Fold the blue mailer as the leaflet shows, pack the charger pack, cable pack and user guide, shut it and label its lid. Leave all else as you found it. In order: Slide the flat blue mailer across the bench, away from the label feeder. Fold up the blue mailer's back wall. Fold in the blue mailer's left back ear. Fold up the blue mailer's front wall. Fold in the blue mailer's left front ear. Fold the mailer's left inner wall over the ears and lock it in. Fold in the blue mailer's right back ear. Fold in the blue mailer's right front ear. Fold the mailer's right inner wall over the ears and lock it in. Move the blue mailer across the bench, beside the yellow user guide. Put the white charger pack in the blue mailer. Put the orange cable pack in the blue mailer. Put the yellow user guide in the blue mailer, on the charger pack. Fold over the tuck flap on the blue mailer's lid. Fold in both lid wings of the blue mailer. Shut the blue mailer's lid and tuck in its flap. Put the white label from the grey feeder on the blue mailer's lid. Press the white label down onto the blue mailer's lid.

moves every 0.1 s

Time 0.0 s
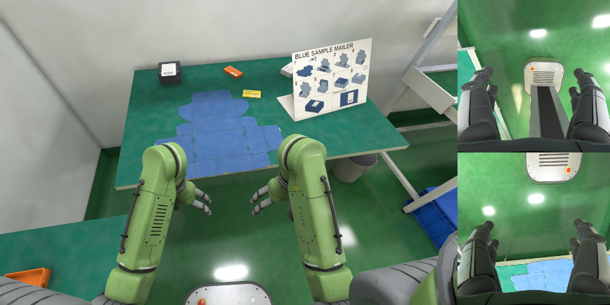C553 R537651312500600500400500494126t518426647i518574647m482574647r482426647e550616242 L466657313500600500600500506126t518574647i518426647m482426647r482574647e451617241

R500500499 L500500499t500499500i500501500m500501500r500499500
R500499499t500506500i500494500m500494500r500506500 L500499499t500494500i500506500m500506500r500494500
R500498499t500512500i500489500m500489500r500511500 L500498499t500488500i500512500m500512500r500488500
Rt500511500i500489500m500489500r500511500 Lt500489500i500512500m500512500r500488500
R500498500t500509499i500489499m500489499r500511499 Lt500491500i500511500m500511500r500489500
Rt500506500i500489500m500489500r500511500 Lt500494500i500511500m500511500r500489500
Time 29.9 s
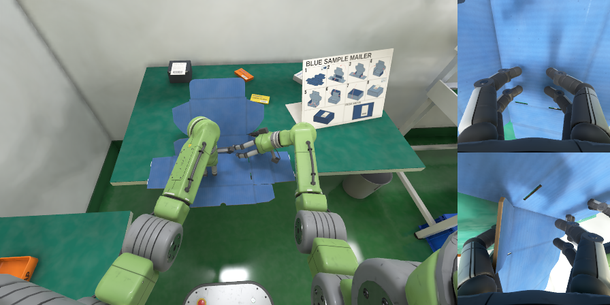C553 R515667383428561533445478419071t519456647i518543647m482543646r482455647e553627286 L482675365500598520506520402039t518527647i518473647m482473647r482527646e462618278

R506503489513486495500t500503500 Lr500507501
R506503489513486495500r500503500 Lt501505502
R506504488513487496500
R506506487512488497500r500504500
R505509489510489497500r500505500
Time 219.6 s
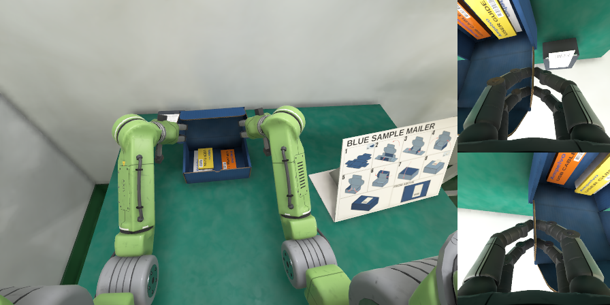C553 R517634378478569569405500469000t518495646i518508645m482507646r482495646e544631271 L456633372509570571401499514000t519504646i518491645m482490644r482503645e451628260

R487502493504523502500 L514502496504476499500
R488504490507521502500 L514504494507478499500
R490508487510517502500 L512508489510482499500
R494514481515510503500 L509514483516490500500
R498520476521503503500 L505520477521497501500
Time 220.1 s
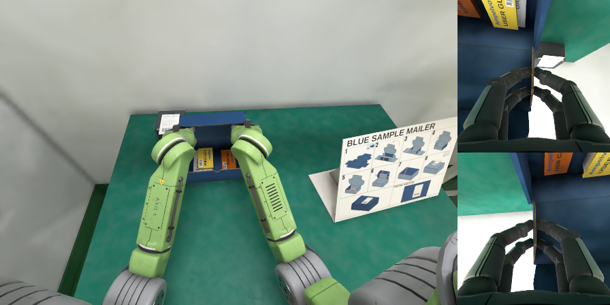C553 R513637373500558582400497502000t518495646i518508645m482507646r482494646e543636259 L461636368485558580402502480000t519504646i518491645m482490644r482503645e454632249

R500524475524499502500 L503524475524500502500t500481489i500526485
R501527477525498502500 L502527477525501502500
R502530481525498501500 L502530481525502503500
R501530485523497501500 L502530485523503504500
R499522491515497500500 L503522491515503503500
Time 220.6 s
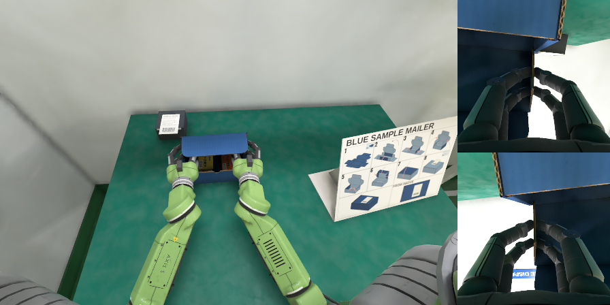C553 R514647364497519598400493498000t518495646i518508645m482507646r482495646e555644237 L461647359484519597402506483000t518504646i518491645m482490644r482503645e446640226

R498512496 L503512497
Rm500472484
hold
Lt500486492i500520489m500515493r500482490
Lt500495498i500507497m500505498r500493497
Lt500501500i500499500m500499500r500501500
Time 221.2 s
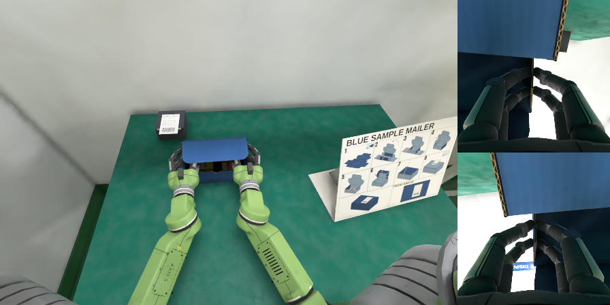C553 R514649363496512599400493497000t518495646i518508646m482507646r482494646e556644235 L462648358485513598401506484000t518505646i518490646m482490644r482504646e445641224

L501505500t500501500i500499500m500499500
Lt500502500i500499500m500498500r500501500
Li500498500m500498500r500501500
Lt500507500i500494500m500494501r500506500
Lt500515500i500488501m500486502r500516500
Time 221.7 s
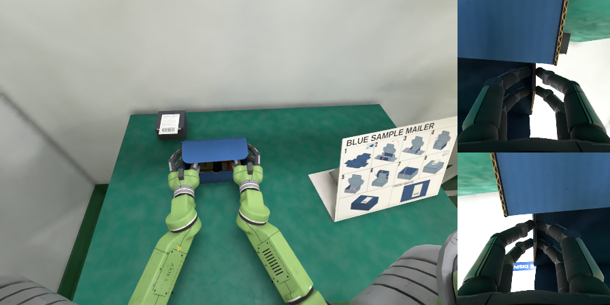C553 R514649363496512599400493497000t518495646i518508646m482507646r482494646e556644235 L462650358485514598401506485009t518511647i518486646m482485644r482509646e445641224

L500500500t500521498i500483500m500480502r500524499
Lt500524498i500481501m500478502r500524500
Lt500519500i500480500m500478501r500520500
Lt500515501i500481500m500480500r500516500
Lt500508501i500488500m500488500r500510500
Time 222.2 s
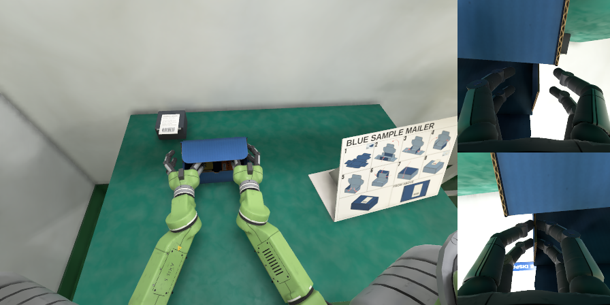C553 R514649363496512599400493497000t518495646i518508646m482507646r482494646e556644235 L462650358485514598401506485065t518541646i518459647m482455647r482539646e445641224

Li500495500m500495500
Lt500501500m500501500
Lm500503500
Lm500504500
hold
L500499496500500501500
L499497477496499507500
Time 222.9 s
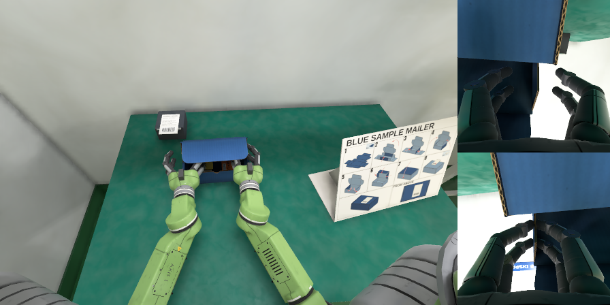C553 R514649363496512599400493497000t518495646i518508646m482507646r482494646e556644235 L462649357485515598401504484070t518543646i518457647m482456647r482542646e445641223

L497494456491498514500m500501500
Re500499501 L493490447488497516500e474487470
L487487454487496513500
L473483480486494502500
R499505500 L461479506485492490500
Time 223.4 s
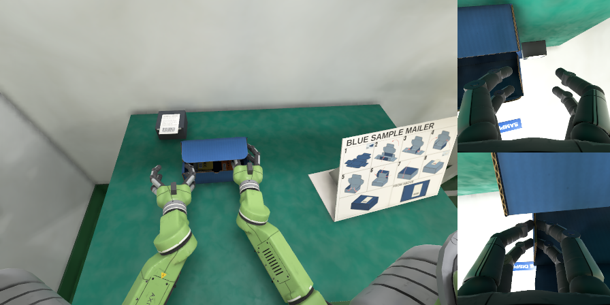C553 R514649363496512599400493496000t518495646i518508646m482507646r482494646e556644235 L456645338476530592403484480070t518543646i518457647m482457647r482542646e437635212

L465477518486490481500
L477478517486489477500
L490481514486489476500
L498483511487489476500
L504485510487489476500
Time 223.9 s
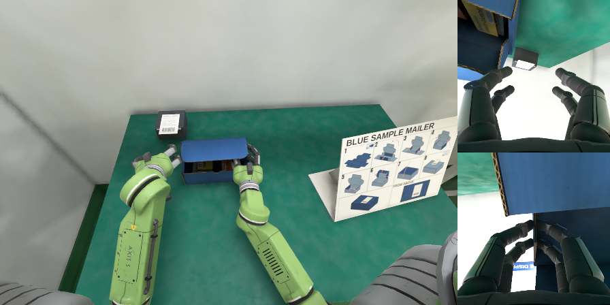C553 R514649363496512599400493496000t518495646i518508646m482507646r482494646e556644235 L446635346479562576409517461070t518543646i518457647m482457647r482542646e449633229

Rt501519489i499474484m499472484r499529483 L506486509487489475500
L507486508487489476500e504483545
L509487508487488476500
L512488509486488477500
L514490508485488477500
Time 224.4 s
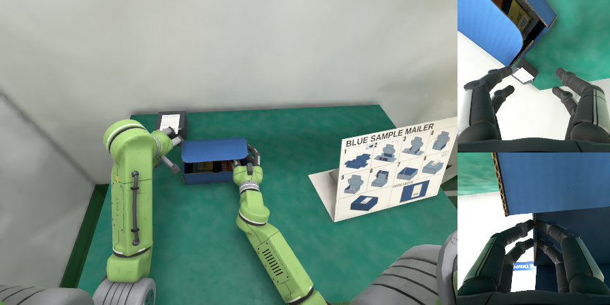C553 R514650363496512599400493496000t519495646i518508645m482507646r482494646e556644235 L451629350497583556432539438070t518543646i518457647m482457647r482542646e451624250

L518490508485487478500
Re499505501 L523491507484486479500e500473532
L530493507482485481500e503476535
Re499502501 L535495507481485483500e505478535
L539496507480485484500e506477534
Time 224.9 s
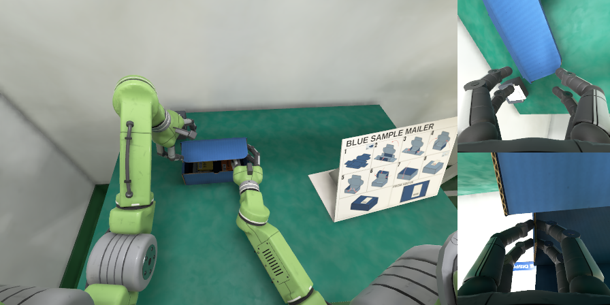C553 R514649363496512599400493496000t519495646i518508645m482507646r482494646e556644234 L466626353516594531465534413070t518543646i518457647m482457647r482542646e452610268

Re499502501 L539498506480485484500e506475529
L539497506480485483500e506476527
Re499503501 L539498506480485483500
L539497507481485484500
Rt500514492i499479489m499479489r499522488 L538500506481485484500
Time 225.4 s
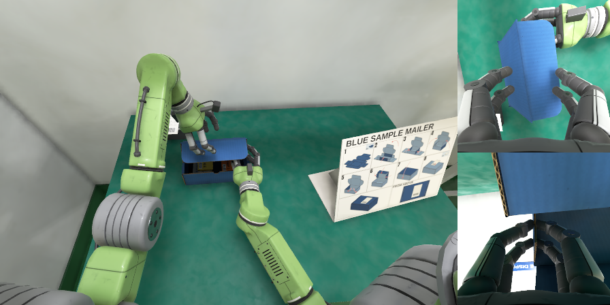C553 R514650363496512599400493496000t519495646i518508645m482507646r482494646e556645234 L485625355535593506493509401070t518543646i518457647m482457647r482542646e455598282

Rt500505498i500493497m500492497r500508497 L534508505483487485500
Rt500499500i500501500m500501500r500499500 L528518504486489488500
Rt500499500i500501500m500501500r500499500 L517519502492493492500
R499505501t500499500i500502500m500502500r500499500 L506514500
Rt500498500i500502500m500502500r500499500 L499507499500499499500
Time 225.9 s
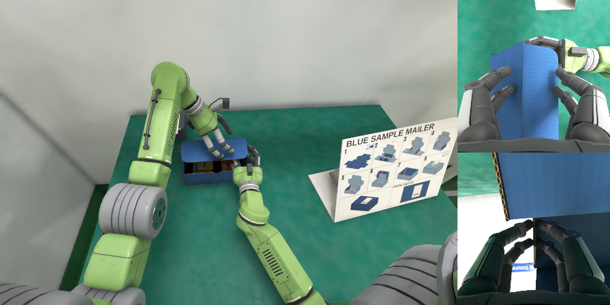C553 R514651362496513599400493496002t519493647i518510646m482509647r482492647e556645234 L497631357551586494508489401070t518543646i518457647m482457647r482542646e456598286

R500500496499500499500t500494500i500506500m500505500r500494500
R507495478498498493500t500487499i500512500m500510500r500487499
R515491461496498487500t500480499i500516501m500515500r500480499 Lr500501501
R525492466490500488500t500476498i500519501m500518500r500481500
R532493485485504493500t500481500i500520500m500519500r500482500 L501500498
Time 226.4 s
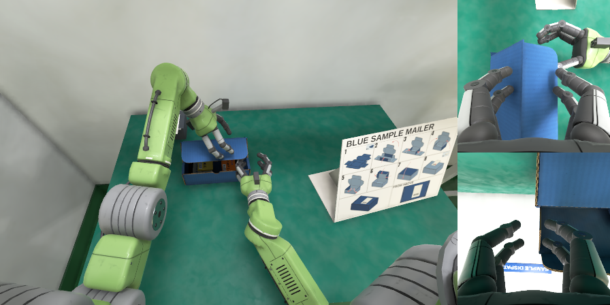C553 R521648351497524597400507495045t519468646i518528647m482526647r482472646e562642225 L497631357551586495509489401070t518543646i518457647m482455647r482544647e456598286

R537498509480509500500t500485500i500520500m500519500r500483500
R538501526477512505500t500487501i500520500m500519500r500482500 Lm500503500r500499500
R535501535474512507500t500486501i500519500m500519500r500482500
R530499535473510508500i500511500 Lm500503500
R516493534473505508500t500494500i500504500
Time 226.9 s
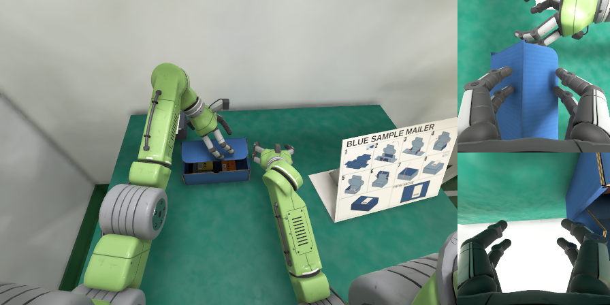C553 R539650365509562578401499512089t519448647i518554647m482551647r482449647e550641242 L497631357551586495509489401070t518543646i518457647m482457646r482544647e457598286

R501487533472500508500 Lm500502500r500499499
R487484534472495509500e489471589
R479485535474491509500 Lm500503500
R472492536480484507500
R466501537487477506500
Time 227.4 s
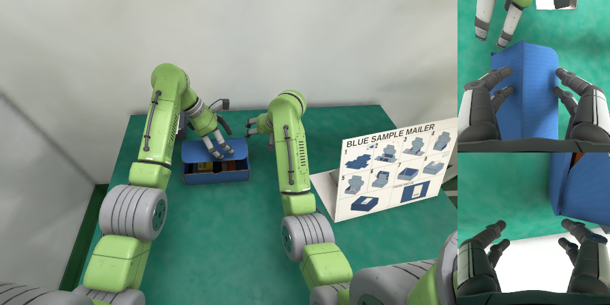C553 R530645382489588546401489497090t519447647i518553647m482553647r482447647e545626283 L497631357551586495509489401070t518543646i518457647m482457646r482543646e457598285

R462512534495473505500
R461517532501471505500
R461521530504471505500 Lm500503501
R462522529504472505500
R465529521504476504500
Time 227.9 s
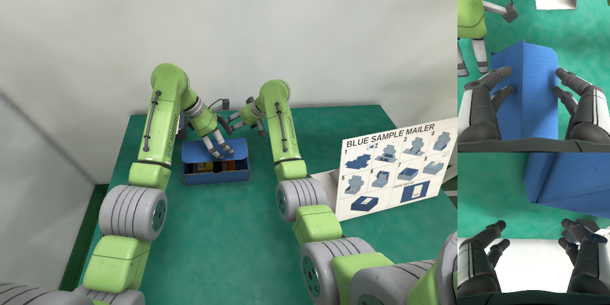C553 R510654399462586533415482451090t519447647i518553647m482553647r482447647e543618301 L497631356551586495509489401070t518543646i518457647m482456647r482543646e457598285

R470534511503482503500
R481526502502490502500
R493511499502496501500 Lm500503500
hold
hold
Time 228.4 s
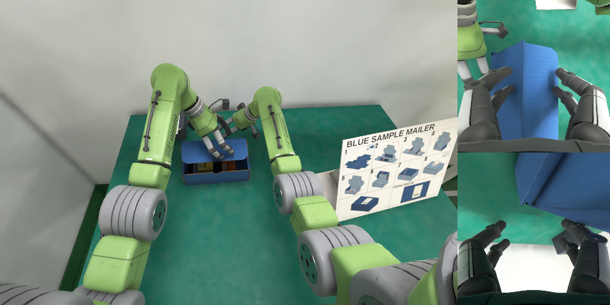C553 R503662400456585530423481440090t519447647i518553647m482553647r482447647e541616305 L497631356551586495509489401070t518543646i518457647m482457647r482543646e457598285

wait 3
R500500499 Lm500503499
hold
Ri500499499
hold
Lm500503500
R499499498 L499500498502500500500
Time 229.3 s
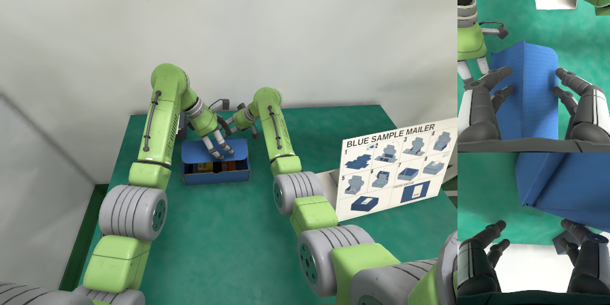C553 R503662401456584530422481440089t519447647i518552646m482553647r482447647e541617305 L497632356551586495509489401070t518543646i518457647m482457646r482543646e457598285

R498499498 L498502497505500500500
R497499498i500501500 L498504497508500501500
L498505497509500501500r500500501
L499506497508500501500m500502501
L500506498508500500500m500501501r500500501
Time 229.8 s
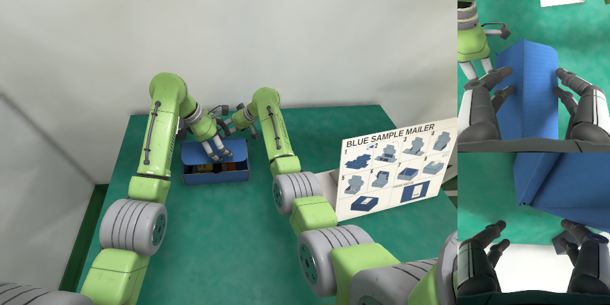C553 R502662400456584530422481440089t519447647i518552646m482553647r482447647e541617305 L496633356550587504509500400070t518543646i518457647m482458646r482543646e456604280

L500506499508500500500
L500506499507499501500
Ri500501501 L500507500506499501500m500501500
L500507501506500500500m500501500
L500507501505500500500m500499500
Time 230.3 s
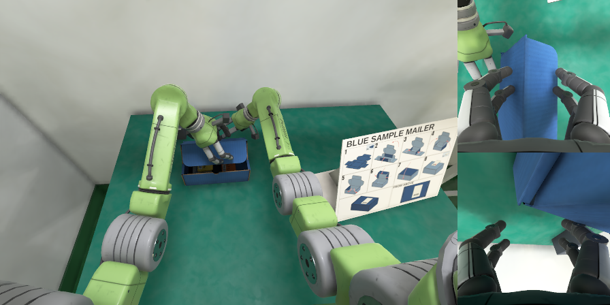C553 R502662401456584530422481440091t519447647i518554647m482553647r482447647e541617305 L496637357549586516509513401070t518543646i518457647m482458647r482544647e456610275

L499507502504500500500
Ri500499500 L499507503
Ri500499499 L499506504500500500500r500499499
L500507507497500500500m500501500
L499508509493500500500
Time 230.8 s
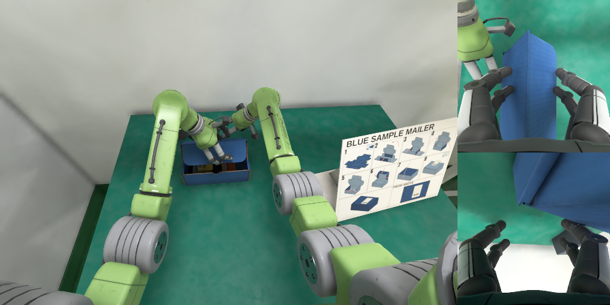C553 R502662401456584530422481440090t519447647i518553647m482553647r482447647e541617305 L496639359549585518509516402070t518543646i518457647m482456647r482544647e456612276

L499509510492500499500m500502500
L499509509493500499500
L499508507494500499500r500497500
L499506504495500500500m500503500r500496501
L500507500499500500500r500495501
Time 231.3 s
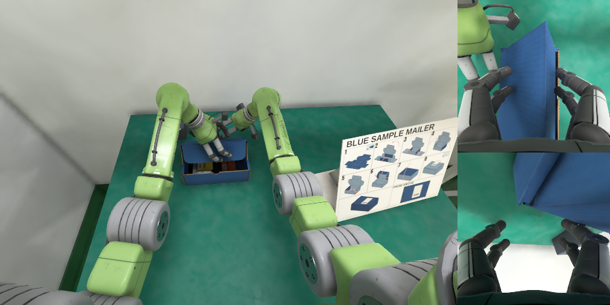C553 R502662401456584530422481440090t519447647i518553646m482553647r482447647e541617305 L496643363550586508509504400070t518543646i518457647m482456647r482545646e456608284

L500510495505500500500
L501512491510500501500m500503500r500494500
L501512488512500501500m500504500r500494500
L501512488512500501500r500493500
L501511489510500501500m500507501
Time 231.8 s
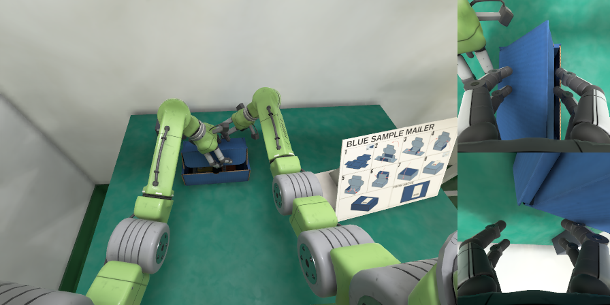C553 R502662401456584530422481440090t519447647i518553646m482553647r482447647e541617305 L496648361548585519509517402070t518543646i518457647m482453646r482544647e456616274

L501510491507500500500
L501509492m500510501
L501508493500500500500m500512500
L501506495498500500500m500514500
L501505496494500500500m500516500
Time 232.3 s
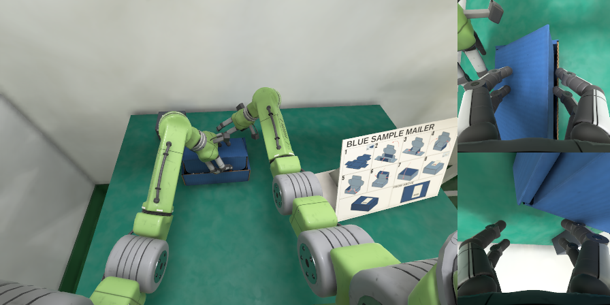C553 R502662401456584530422481440090t519447647i518553646m482553647r482447647e541617305 L496652358548584526509525404070t518543646i518457647m482450647r482543647e455620268

L501502495489500499500m500517500
L501499495485500498500m500519499
L500498495484500498500m500520499e501486524
L500500495483500499500m500518498r500497499
L500503496482500499500m500513499r500499499
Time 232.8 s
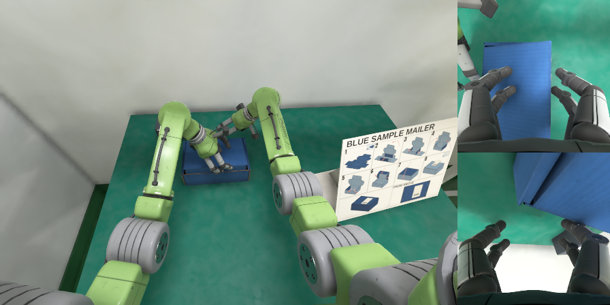C553 R502662400456585530422481440090t519447647i518553646m482553647r482447647e541617305 L496651356549587507509503400070t518543646i518457647m482462646r482539647e456614276

L500505497485500498500r500503500
L500507497491500499500m500503500
L500507497496500500500m500500501r500504501
Lm500497501r500502500
Lm500495501
